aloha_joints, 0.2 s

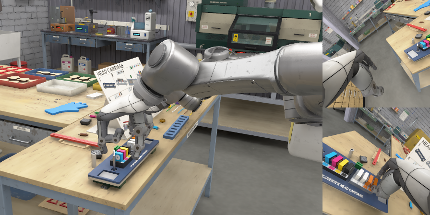R joints 85 22 -88 104 44 -82 102, 617 120 76, 4 0 -100, 100 8 4, 7, tips 17 38 132, 16 74 134, 7 48 67, -11 47 60. L joints 73 128 -80 141 72 -49 58, 433 511 229, 0 0 -100, -97 -24 0, 37, tips 13 -14 134, 16 -88 136, 7 -47 80, -11 -43 71. Torso joints 691. Base. Camera 54 1060 551, 43 -85 -31, -88 -47 5
[1.277, 2.227, -1.393, 2.463, 1.260, -0.852, 1.015, 0.36, 0.013, -0.014, 0.134, 0.016, -0.088, 0.136, 0.007, -0.047, 0.080, -0.011, -0.043, 0.071, 1.486, 0.389, -1.530, 1.821, 0.761, -1.435, 1.787, 0.07, 0.017, 0.038, 0.132, 0.016, 0.074, 0.134, 0.007, 0.048, 0.067, -0.011, 0.047, 0.060, 0.691, 0.000, 0.000, 0.000]

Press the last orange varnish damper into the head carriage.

[1.279, 2.232, -1.390, 2.467, 1.265, -0.855, 1.012, 0.36, 0.013, -0.013, 0.134, 0.016, -0.088, 0.135, 0.007, -0.047, 0.080, -0.011, -0.043, 0.071, 1.489, 0.391, -1.521, 1.823, 0.777, -1.444, 1.783, 0.07, 0.017, 0.039, 0.132, 0.016, 0.075, 0.134, 0.007, 0.049, 0.068, -0.011, 0.046, 0.060, 0.691, 0.000, 0.000, 0.000]
